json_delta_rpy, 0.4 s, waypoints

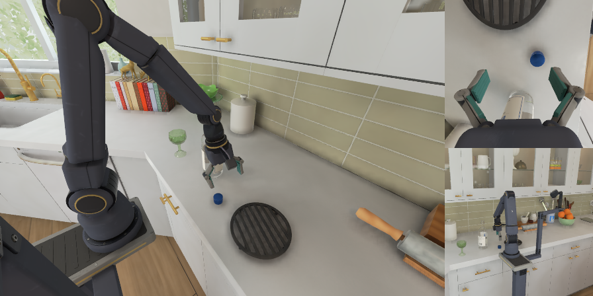R 439 -49 95, 14 -16 -98, -97 20 -17, 96. Camera 164 -389 512, 50 66 -56, 80 -61 0

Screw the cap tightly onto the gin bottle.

{"arm": {"position": {"x": -28.1, "y": 9.8, "z": 3.0}, "rotation": {"roll": 9.0, "pitch": 8.2, "yaw": 5.0}}}
